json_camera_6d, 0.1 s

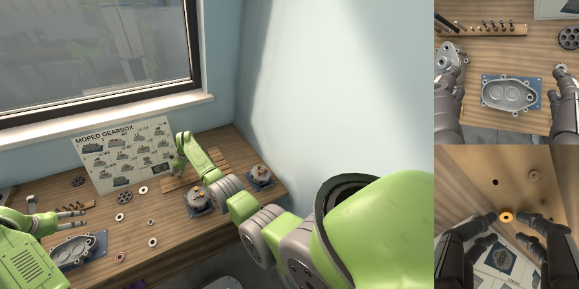R -212 144 891, -31 63 71, -12 71 -69, 26, tips 18 -21 147, 18 21 146, -18 21 147, -18 -22 147. L -554 283 574, -30 41 86, 89 -20 40, 126, tips 18 74 147, 18 -74 147, -18 -74 147, -18 74 147. Base. Camera 775, 0 -70 -72
{"right": {"position": [-0.212, 0.144, 0.891], "rotation": [0.944, 0.295, 0.147, -0.116, 0.715, -0.690], "gripper": 0.026, "thumb": [0.018, -0.021, 0.147], "index": [0.018, 0.021, 0.146], "middle": [-0.018, 0.021, 0.147], "ring": [-0.018, -0.022, 0.147]}, "left": {"position": [-0.554, 0.283, 0.574], "rotation": [-0.342, -0.888, 0.308, 0.892, -0.204, 0.403], "gripper": 0.126, "thumb": [0.018, 0.074, 0.147], "index": [0.018, -0.074, 0.147], "middle": [-0.018, -0.074, 0.147], "ring": [-0.018, 0.074, 0.147]}, "base": [0.000, 0.000, 0.000]}

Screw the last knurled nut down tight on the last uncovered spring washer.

{"right": {"position": [-0.211, 0.145, 0.892], "rotation": [0.944, 0.294, 0.147, -0.116, 0.716, -0.689], "gripper": 0.023, "thumb": [0.018, -0.018, 0.147], "index": [0.018, 0.019, 0.147], "middle": [-0.018, 0.018, 0.147], "ring": [-0.018, -0.019, 0.147]}, "left": {"position": [-0.554, 0.283, 0.574], "rotation": [-0.342, -0.887, 0.309, 0.892, -0.204, 0.403], "gripper": 0.126, "thumb": [0.018, 0.074, 0.147], "index": [0.018, -0.074, 0.147], "middle": [-0.018, -0.074, 0.147], "ring": [-0.018, 0.074, 0.147]}, "base": [0.000, 0.000, 0.000]}
